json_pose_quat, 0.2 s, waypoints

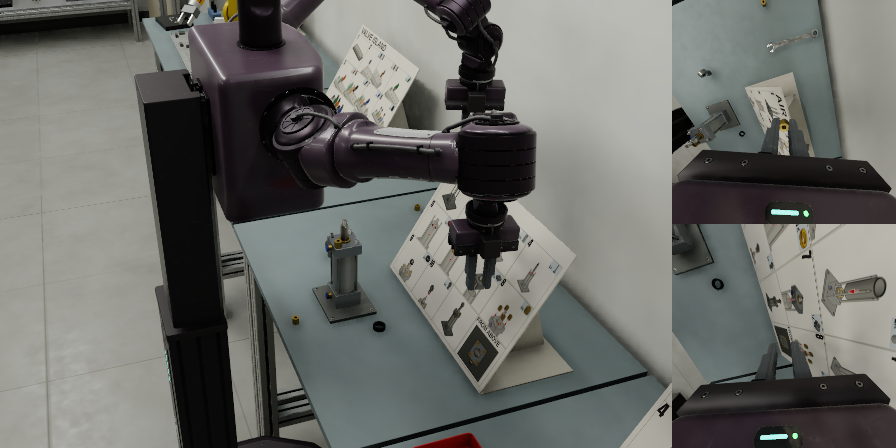R 370 -239 173, 0 0 -100, 99 -17 0, 19. L 480 31 311, 1 0 -100, 92 -38 0, 12. Base. Camera -228 -1211 966, 28 81 -52, 95 -32 0
{"right": {"position": [0.370, -0.239, 0.173], "rotation": [0.001, 0.765, 0.644, 0.001], "gripper": 0.019}, "left": {"position": [0.480, 0.031, 0.311], "rotation": [0.001, 0.831, 0.557, 0.002], "gripper": 0.012}, "base": [0.000, 0.000, 0.000]}

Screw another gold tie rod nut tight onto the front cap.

{"right": {"position": [0.371, -0.239, 0.173]}, "left": {"position": [0.424, 0.027, 0.298], "rotation": [-0.001, 0.870, 0.494, 0.000], "gripper": 0.000}}
